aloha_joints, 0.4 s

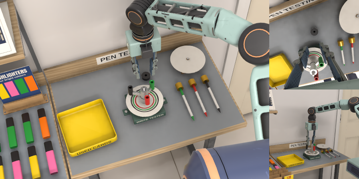R joints 17 61 60 75 -53 73 43, 616 149 103, 1 0 -100, 2 -100 0, 37. Torso joints 310. Base. Camera -150 302 1159, 55 -8 -83, -23 -97 -6
[0.300, 1.064, 1.050, 1.302, -0.923, 1.267, 0.749, 0.27, 0.310, 0.000, 0.000, 0.000]

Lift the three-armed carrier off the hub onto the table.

[0.341, 0.889, 1.060, 1.494, -0.803, 1.233, 1.082, 0.26, 0.310, 0.000, 0.000, 0.000]
